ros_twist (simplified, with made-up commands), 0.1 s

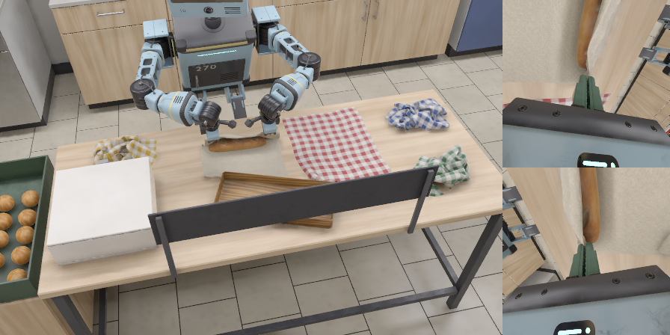R 517 -85 84, -38 1 -92, 92 -1 -38, 2. L 534 137 91, -39 0 -92, -92 1 39, 2. Base. Camera 1980 -170 1386, -69 11 -71, 20 98 -3

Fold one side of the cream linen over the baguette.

right_twist: {linear: {x: 0.040, y: 0.005, z: -0.040}, angular: {x: -0.04, y: 0.15, z: -0.01}}
right_gripper: {position: 0.000}
left_twist: {linear: {x: 0.033, y: 0.004, z: -0.056}, angular: {x: -0.07, y: 0.10, z: 0.00}}
left_gripper: {position: 0.000}
cmd_vel: {linear: {x: 0.000, y: 0.000}, angular: {z: 0.00}}
